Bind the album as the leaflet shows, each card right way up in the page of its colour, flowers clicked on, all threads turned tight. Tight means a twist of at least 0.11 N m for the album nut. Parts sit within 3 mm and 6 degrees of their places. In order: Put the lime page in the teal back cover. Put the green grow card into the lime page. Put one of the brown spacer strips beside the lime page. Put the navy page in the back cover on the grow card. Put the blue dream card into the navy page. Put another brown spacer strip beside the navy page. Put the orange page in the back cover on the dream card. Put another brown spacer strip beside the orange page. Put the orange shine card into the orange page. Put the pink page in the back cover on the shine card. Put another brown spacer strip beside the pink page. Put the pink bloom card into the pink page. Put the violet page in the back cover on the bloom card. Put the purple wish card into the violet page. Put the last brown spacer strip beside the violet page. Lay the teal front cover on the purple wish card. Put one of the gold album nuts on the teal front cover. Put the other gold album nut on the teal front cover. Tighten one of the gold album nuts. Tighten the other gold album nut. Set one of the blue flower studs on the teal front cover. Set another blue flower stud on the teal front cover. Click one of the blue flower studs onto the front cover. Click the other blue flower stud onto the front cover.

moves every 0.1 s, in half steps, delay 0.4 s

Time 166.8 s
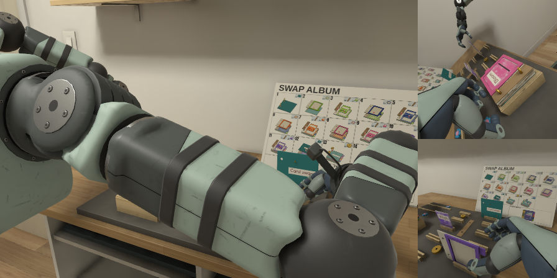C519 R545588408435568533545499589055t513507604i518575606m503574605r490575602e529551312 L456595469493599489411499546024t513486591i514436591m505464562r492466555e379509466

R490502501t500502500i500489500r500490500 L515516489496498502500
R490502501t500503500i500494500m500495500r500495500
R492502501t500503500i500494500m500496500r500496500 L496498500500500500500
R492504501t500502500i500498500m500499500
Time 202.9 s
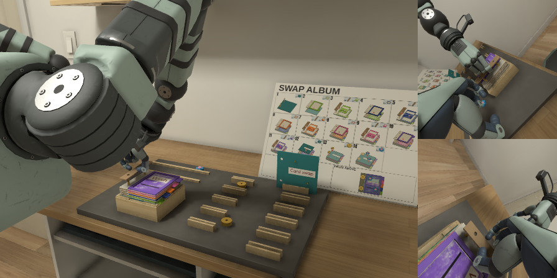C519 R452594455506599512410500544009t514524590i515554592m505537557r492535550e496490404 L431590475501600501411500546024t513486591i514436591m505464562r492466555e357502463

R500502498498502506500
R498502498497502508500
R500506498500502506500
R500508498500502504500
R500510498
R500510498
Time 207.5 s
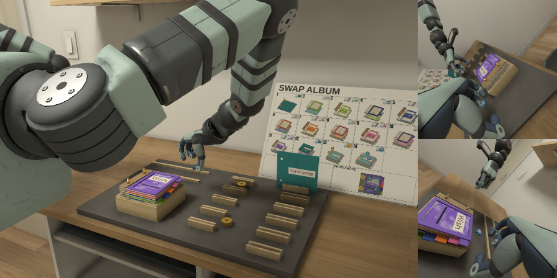C519 R488591456475597505442481579024t513514590i513564592m505537562r492534555e525501386 L432590475501600501411500546024t513486591i514436591m505464562r492466555e357502463

R498498498
Rt500500501i500501501
R498498498t501497507i500506508m500501510r500499505
Rt501488513i501515513m499510528r499501521
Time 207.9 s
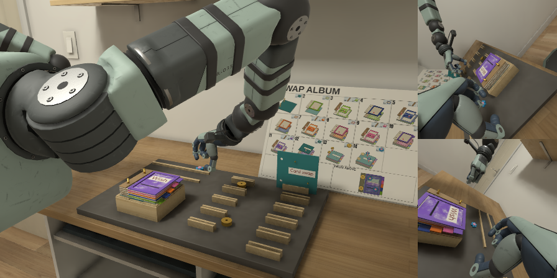C519 R494591456471596505448480583024t513514590i513564592m505537562r492534555e527503384 L432590475500600501411500546024t513486591i514436591m505464562r492466555e357502463

Rt502480511i503519510m498535539r498523542
Rt500481506i504514505m499546532r497546542
Rt499488501i504508500m500542514r499554524
Rt498494499i502504499m500524502r500535505
Rr500517498
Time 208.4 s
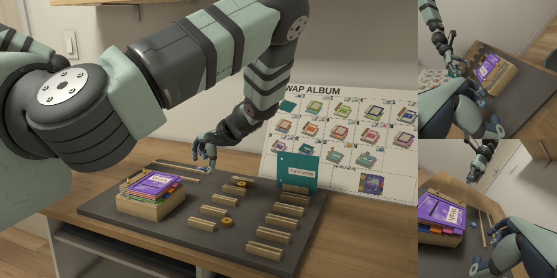C519 R494591456471596505448480583032t514510598i513572600m505537575r492532563e527503384 L432590475500600501411500546024t513486591i514436591m505464562r492466555e357502463

Ri500502500
hold
hold
hold
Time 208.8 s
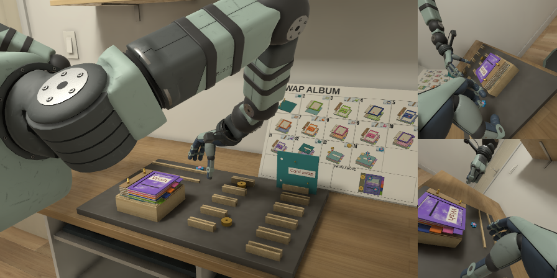C519 R494591456471596505448480583081t514491604i518587604m504586606r490584604e527503384 L432590475500600501411500546024t513486591i514436591m505464562r492466555e357502463

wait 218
R528494500500508506500t500507501i500496501m500498500r500499500
R558488502497518512500t500511501i500492501m500495500r500495500
R578486502495524518500t500513501i500490501m500492500r500492500
R588486501492528519500t500512500i500490500m500490500r500490500
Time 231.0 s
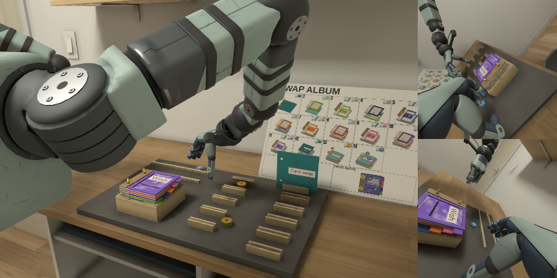C519 R494591456471596505448480583081t513490603i518589604m503589605r489590603e527503384 L432590475500600501411500546024t513486591i514436591m505464562r492466555e357502463

R592484501492528519500t500511500i500490500m500489500r500490500
R592484503493528517500t500511500i500489500m500489500r500489500
R590484503493528517500t500511500i500489500m500489500r500489500
R590484503493530517500t500512500i500489500m500489500r500489500
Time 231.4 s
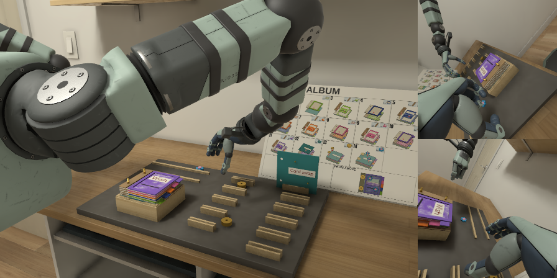C519 R507589457463592507463478590067t513501604i518580605m503583605r489583603e531506379 L432590475500600501411500546024t513486591i514436591m505464562r492466555e357502463

R592484503493530517500t500511500i500489500m500489500r500489500
R592482503494528520500t500509500i500489500m500489500r500489500
R590482503494528520500t500504500i500495500m500489500r500489499
R590484503493530517500t500502500i500495500m500495500r500494499
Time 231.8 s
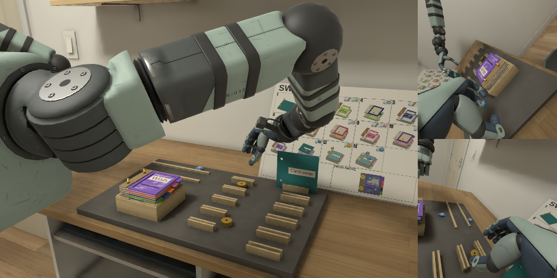C519 R527585458452587511486480597041t513515604i517566605m504569605r489570603e535512373 L432590475500600501411500546024t513486591i514436591m505464562r492466555e357502463

R588484503493528517500t500502500i500496500m500495500r500495500
R588484503495528518500t500498500i500499500m500499500
R582492502493528517500t500504499i500497499m500497499r500498500
R570504501493528517500t500501500i500499500m500499500
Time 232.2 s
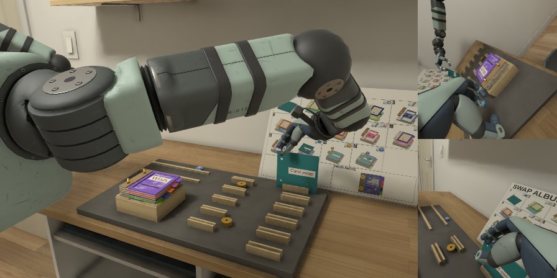C519 R548582459442580518511485598019t513524604i517556605m504556605r489556602e538520370 L432590474500600501411500546024t513486591i514436591m505464562r492466555e357502463

R536526499495526516500i500499500
R506540498497520512500t500504499i500497499m500498500
R494524498498510504500t500500501i500501500m500499500
R494506498i500501500
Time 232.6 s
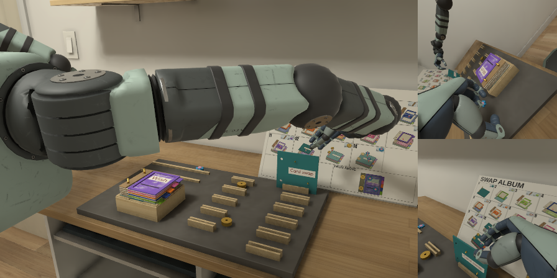C519 R567579460436572527533494594014t513525604i517552605m504553605r489553602e537531375 L432590474500600501411500546024t513486591i514436591m505464562r492466555e357502463

Rt500499501m500501500
hold
hold
hold
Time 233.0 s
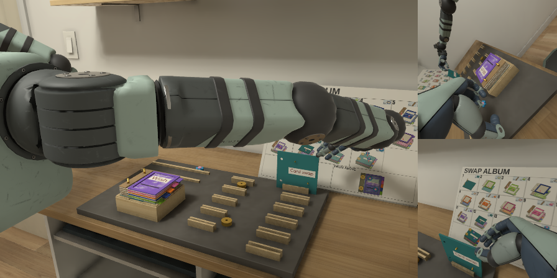C519 R569586461434568533544499590012t513527604i517551605m504551605r490552602e536538376 L432590474500600501411500546024t513486591i514436591m505464562r492466555e357502463

R494496498
R492494497
hold
R494496498
hold
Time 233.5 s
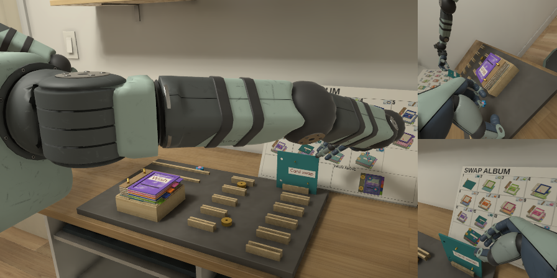C519 R569586461435568532544499590013t513526605i517552605m504552605r490552602e536538376 L432590475500600501411500546024t513486591i514436591m505464562r492466555e357502463

hold
R490512499500502500500
R484526499
R484530499500502500500
R488526501
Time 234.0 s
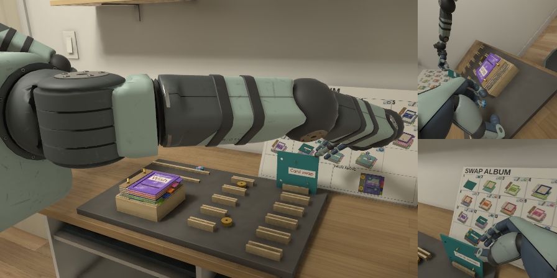C519 R569585461435568533544499590013t513526605i517552605m504552605r490552602e537537375 L432590474500600501411500546024t513486591i514436591m505464562r492466555e357502463

R492514501
R494504498
R496498498
hold
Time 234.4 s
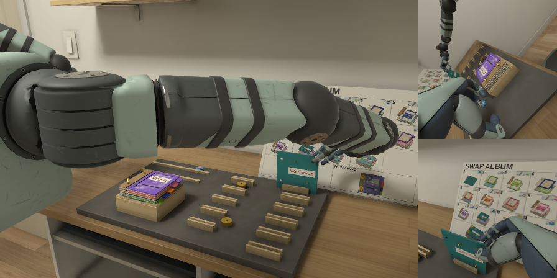C519 R567590461435568533545499589013t513526605i517552605m504552605r490552602e537538375 L432590474500600501411500546024t513486591i514436591m505464562r492466555e357502463

hold
Rt500503499i500499500m500498500r500499500
Rt500507499i500496500m500495500r500495500
Rt500506500
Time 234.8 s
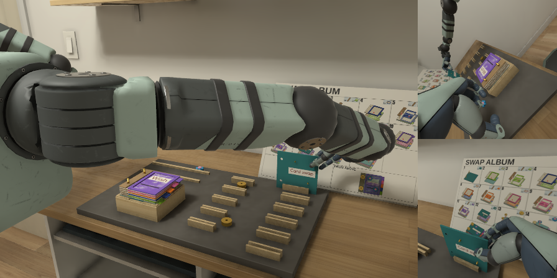C519 R566593461435568534545499589013t513526605i517552605m504552605r490552602e536539375 L432590475500600501411500546024t513486591i514436591m505464562r492466555e357502463

R496496498i500496500m500495500r500495500
Rt500504500i500495500m500495500r500495500
Rt500505500m500495500r500495500
Rt500501500i500495500m500500499r500496500
Rt500504498i500499499m500499499r500496500
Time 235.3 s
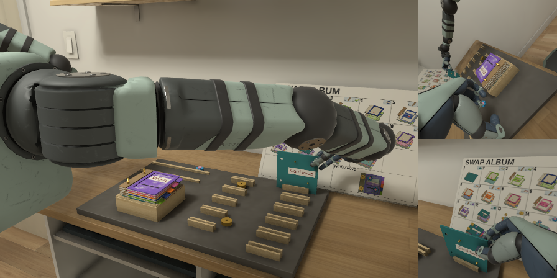C519 R566593461435568533545499589005t513531604i517549605m504548605r489549602e536540375 L432590475500600501411500546024t513486591i514436591m505464562r492466555e357502463

Rt501509496i500497498m500497498r500497500
Rt501514494i500495497m500495498
Rt501514495i499494497r501498499
Rr501497498
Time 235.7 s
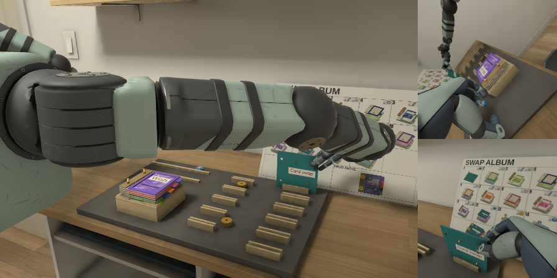C519 R567592461435568534545499589000t513532605i518546606m503546606r489543602e536539375 L432590474500600501411500546024t513486591i514436591m505464562r492466555e357502463

hold
Rt501512495i500494498
R496492498r500497499
R496470498
R494444500
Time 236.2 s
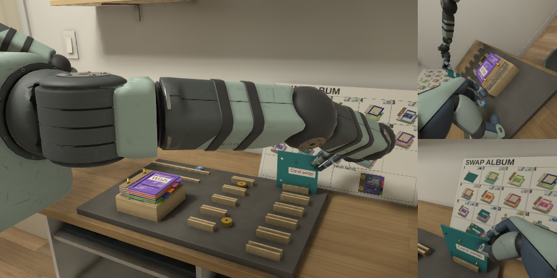C519 R566593462435568533545499589000t513534604i517545605m503545605r490542602e536539375 L432590475500600501411500546024t513486591i514436591m505464562r492466555e357502463

R486418503
R475404506
R460410505492500503500
R444432502483500507500
R434466499475500510500
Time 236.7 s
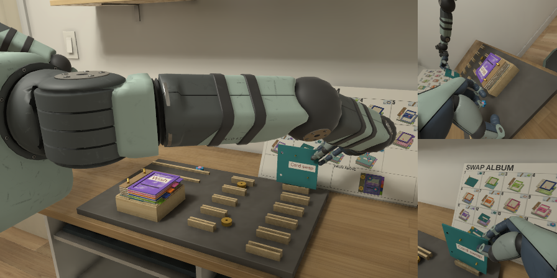C519 R566587462435568534545499589000t513534604i518546605m503545605r489540602e538534373 L432590475500600501411500546024t513486591i514436591m505464562r492466555e357502463

R428494494469500514500e487462507
R426506492467502513500
R424508492467500513500
R424508492467500513500
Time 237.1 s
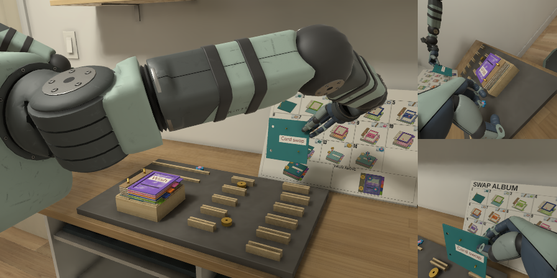C519 R558569463433569530545505589000t513534604i518546605m503545605r489540602e538516369 L432590474500600501411500546024t513486591i514436591m505464562r492466555e357502463

R424510492467502513500
R426510492467502513500
R427510490467500515500
R427510490469500516500
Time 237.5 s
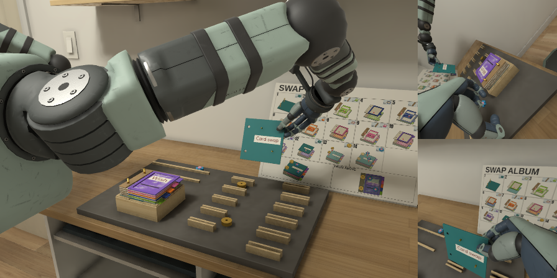C519 R542569461427566514544531584000t513534604i518546605m503545605r489540602e535508370 L432590475500600501411500546024t513486591i514436591m505464562r492466555e357502463

R426510492469502514500
R426510492467500513500
R427510490467500513500
R427512490467502513500
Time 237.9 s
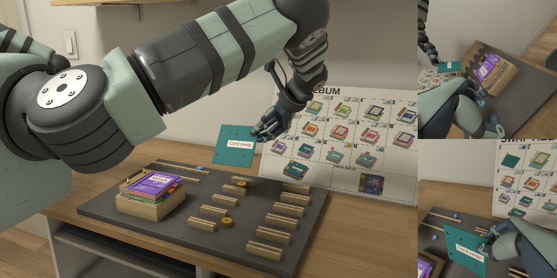C519 R526572459420559499540556572000t513534604i518546605m503545605r489540602e531503376 L432590475500600501411500546024t513486591i514436591m505464562r492466555e357502463

R427512490467502515500
R429518490469500516500
R431522491469500514500t500511496i499492497
R433526491467502513500
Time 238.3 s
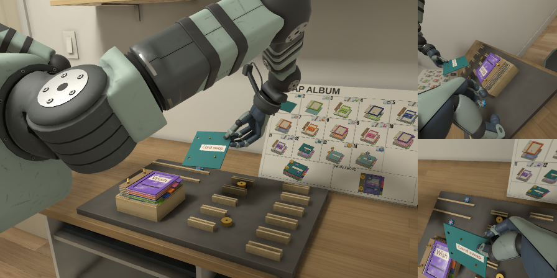C519 R510574457414548486534576555000t513534604i518546605m503545605r489540602e527502383 L432590475500600501411500546024t513486591i514436591m505464562r492466555e357502463

R433530491467502513500
R433532491469502514500
R437534491469502514500
R456534493473502512500
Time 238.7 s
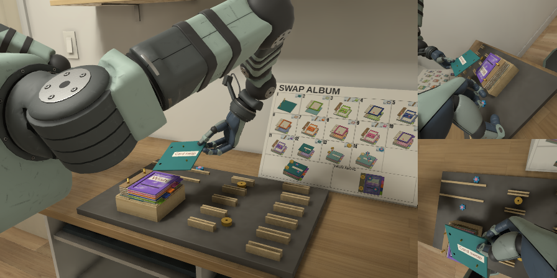C519 R494578456409534476525591534000t513535604i517546605m503545605r489540602e523505392 L432590475500600501411500546024t513486591i514436591m505464562r492466555e357502463

R476532494481500511500
R490520495490500505500
hold
hold
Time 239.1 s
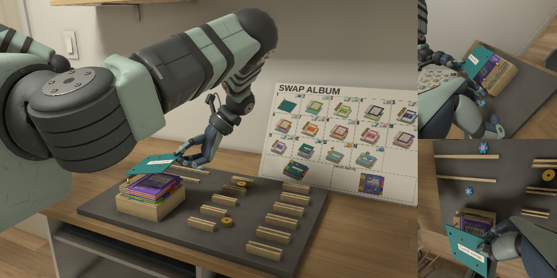C519 R479585454406517471515598509000t513534604i517546605m503545605r489539602e518513400 L432590475500600501411500546024t513486591i514436591m505464562r492466555e357502463

hold
R500498498
hold
R504500498t499511496m500497499
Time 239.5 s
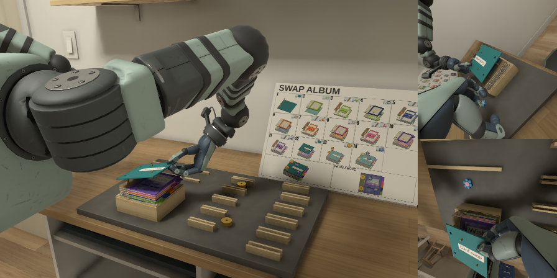C519 R476589454405510470510599500000t513534604i517546605m503545605r489539602e516519404 L432590475500600501411500546024t513486591i514436591m505464562r492466555e357502463

hold
hold
hold
R500500498506504502500
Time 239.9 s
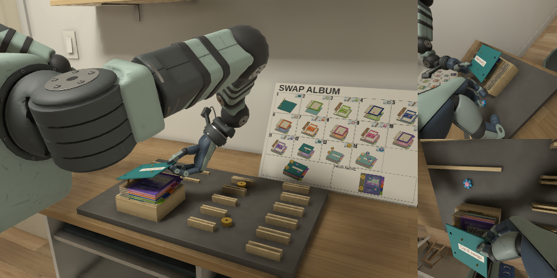C519 R476589454405510470511599500000t513534604i517546605m503545605r489539602e516519404 L432590475501600501411500546024t513486591i514436591m505464562r492466555e357502463

R500500500512506503500
R502500498514508501500
R502500498512508501500
hold
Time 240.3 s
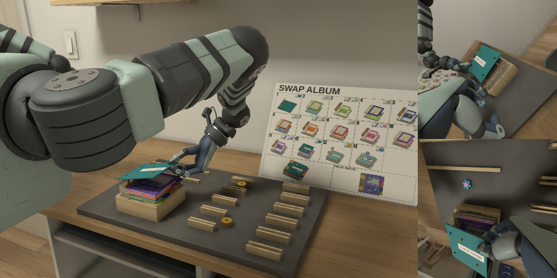C519 R476589454405510471510599501000t513534604i517546605m503545605r489540602e516519404 L432590475501600501411500546024t513486591i514436591m505464562r492466555e357502463

hold
R498498500
hold
hold
